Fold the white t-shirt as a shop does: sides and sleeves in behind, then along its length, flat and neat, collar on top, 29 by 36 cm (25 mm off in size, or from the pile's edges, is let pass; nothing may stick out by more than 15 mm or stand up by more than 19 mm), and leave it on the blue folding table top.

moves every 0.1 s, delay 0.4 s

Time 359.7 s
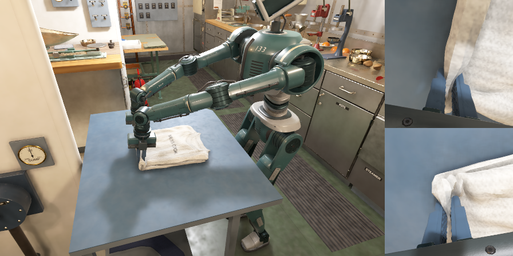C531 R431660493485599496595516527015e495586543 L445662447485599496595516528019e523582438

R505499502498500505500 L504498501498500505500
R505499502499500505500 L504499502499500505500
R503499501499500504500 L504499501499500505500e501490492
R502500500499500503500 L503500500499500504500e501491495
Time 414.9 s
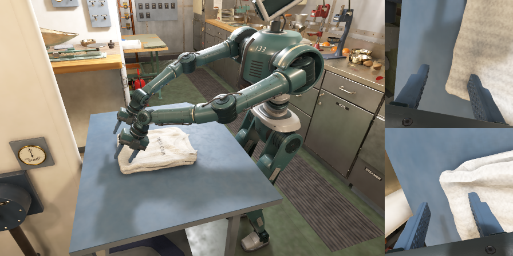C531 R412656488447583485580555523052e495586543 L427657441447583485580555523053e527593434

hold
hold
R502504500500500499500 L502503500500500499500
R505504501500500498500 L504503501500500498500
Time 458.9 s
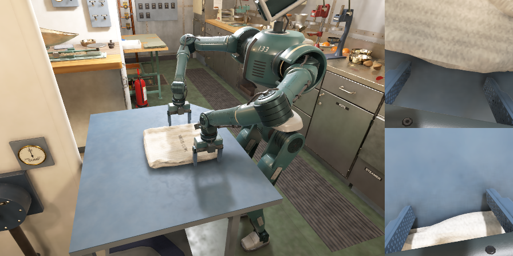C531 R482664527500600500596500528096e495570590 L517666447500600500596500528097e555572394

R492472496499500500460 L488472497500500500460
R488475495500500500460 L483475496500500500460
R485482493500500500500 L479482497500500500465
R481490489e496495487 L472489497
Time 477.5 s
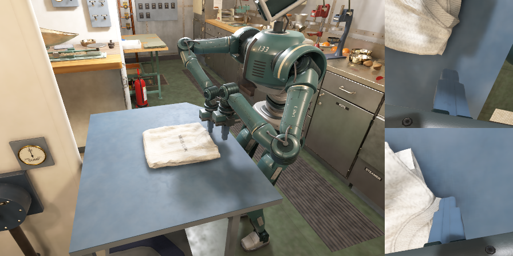C531 R522665510499600500596501528000e492570566 L535641460500600500596500528000e572608398

R498500499 L495491496e497488494
R498500500 L496494497
R499500500
hold
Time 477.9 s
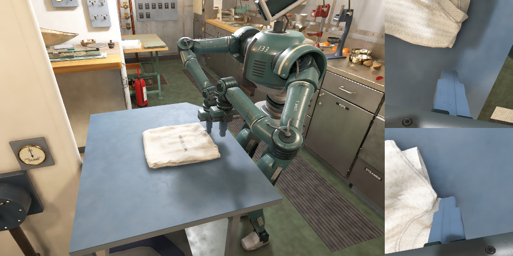C531 R521665509500600500596500528000e492570566 L531634456500600500596500529000e569598394

L500500500
hold
R501500500 L500499499
R506500502 L497496497501501500500
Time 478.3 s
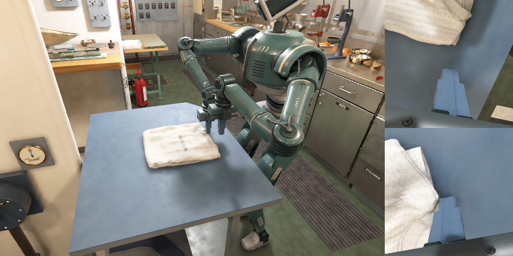C531 R520665509499600500596500528000e492570566 L530632455500600500596500529000e568597393

R512499503 L494491495e499488495
R516497504 L491486493e496481494
R516494504 L489483490500501500500e496478494
R510485501500500499500e500489499 L487482490e496477494
R502475498e500480501 L487483491e496478495
R498467497 L487485491e497480496
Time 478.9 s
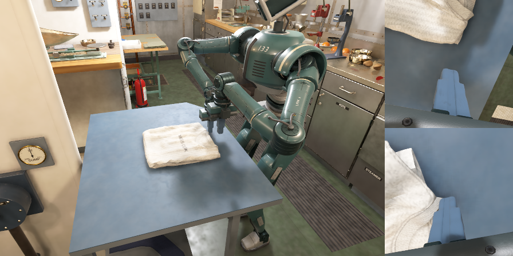C531 R525664511499600500596500528000e492570565 L528628453500600501596500528000e568592392

R496462497500500500518 L488486491500500500518
R495464496 L488488492
R494468496500500500534 L487490493500500500533e496490500
R491470495 L486490492e496488500
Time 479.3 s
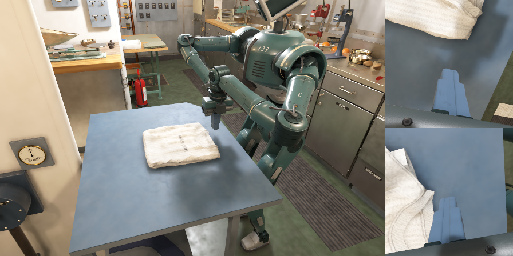C531 R527654510500600500596500528000e492563566 L522621448500600501596500527000e566583389

R489472494501500500534 L486490492500500500533e496489500
R486472492 L486491493e495491501
R484473492500500500534 L486492493500500500533e495494502
R482474491 L485492493e496491501
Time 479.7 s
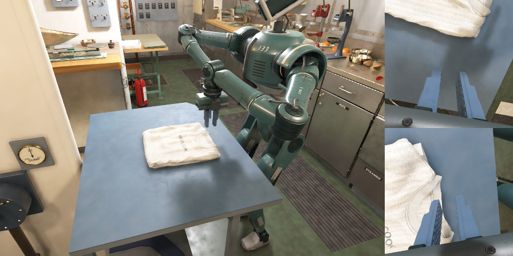C531 R524639509500600500596500528029e493553570 L516616445500600501596500527030e565578389

R479475490500500500534 L485492494500500501533e496488501
R477475489 L485493494e495490502
R475476488500500500530 L485494494500500500529
R473477488 L484495494
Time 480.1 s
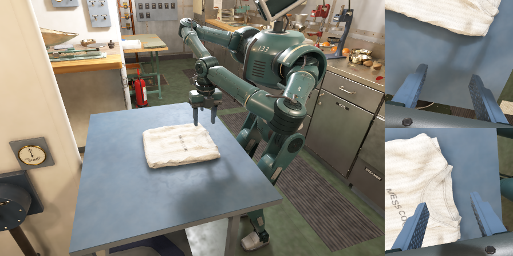C531 R517626505500600500596500528065e495546572 L510612441500600501596500527066e563574390

R472478487 L484496494
R473481488 L486497495
R476484489 L488498496
R481489491 L490499497
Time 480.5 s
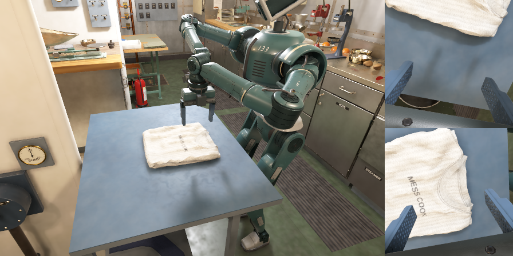C531 R506615499500600500596500528101e496543572 L503609438500600501596500527102e560571391

R487493494 L493499498
R493497497
L499500500
hold
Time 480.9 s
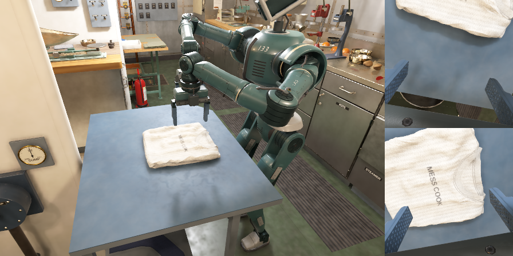C531 R496608494500600500596500528104e496542569 L497609436500600501596500527104e557571393

hold
B499500500
B491500500
B477500500
B462500500
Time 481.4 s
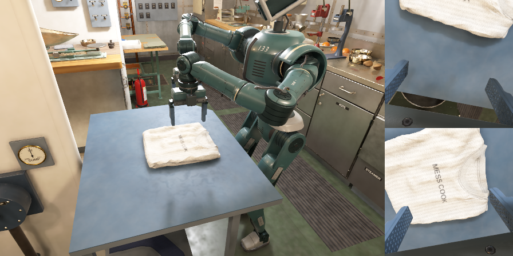C531 R494607494500600500596500528104e496542568 L496608436500600501596500527104e556570393

B452500500
B447500500
B448500500
B454500500
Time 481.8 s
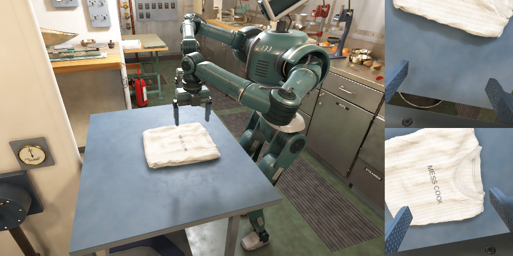C531 R503607496500600500596500528104e505542571 L505609438500600501596500527104e565571396

B465500500
B481500500
hold
hold
